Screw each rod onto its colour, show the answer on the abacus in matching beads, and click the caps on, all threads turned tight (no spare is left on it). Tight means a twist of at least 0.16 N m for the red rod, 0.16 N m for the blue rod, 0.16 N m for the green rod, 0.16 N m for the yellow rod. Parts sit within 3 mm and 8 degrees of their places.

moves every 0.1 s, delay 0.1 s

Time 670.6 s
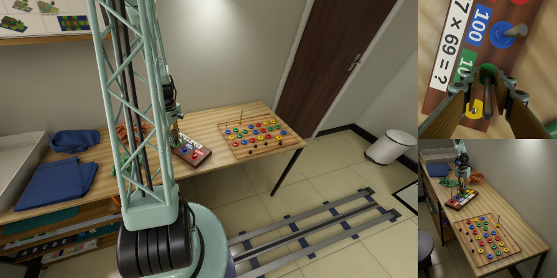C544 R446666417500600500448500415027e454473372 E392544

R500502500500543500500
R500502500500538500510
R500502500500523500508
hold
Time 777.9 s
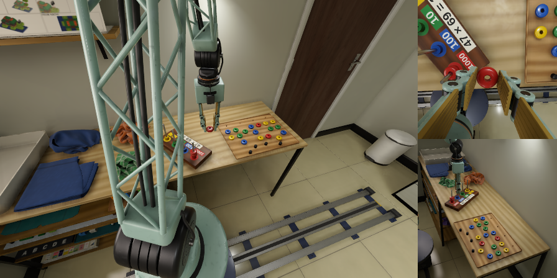C544 R497627403502600501599497514039e481450330 E392544

R459511478498491503500
R470516484499492503500
R482516491499494503500
R491512495499497502500
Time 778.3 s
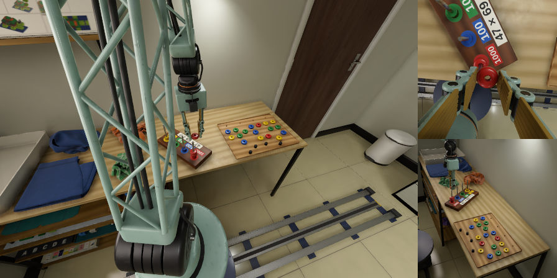C544 R480631393502600501596498527039e474448327 E392544

hold
R500502500
hold
hold
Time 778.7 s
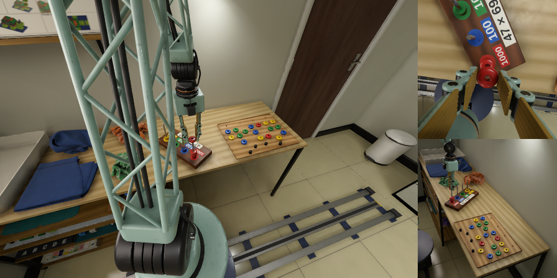C544 R477634392500600500595500530039e474449330 E392544

R500504500
R500509500
R500515501
R500518500
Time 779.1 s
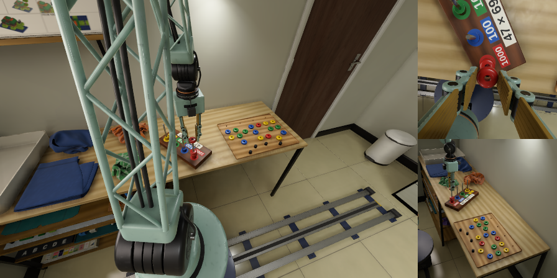C544 R477636392500600500595500530039e474450332 E392544

R500525500
R500531500
R500530500
R500524500
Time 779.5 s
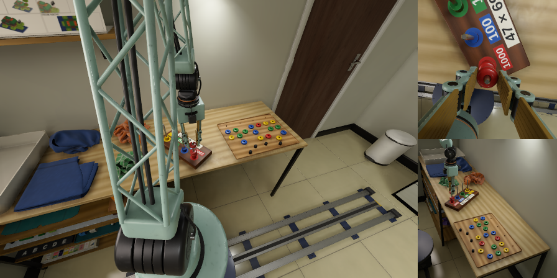C544 R477646392500600499595500530039e475454343 E392544

R500516500
R500510500501499500511
R500504500
hold
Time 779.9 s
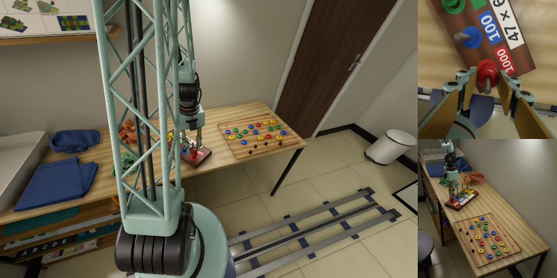C544 R477654392500600500595500530039e475459351 E392544

hold
hold
hold
hold
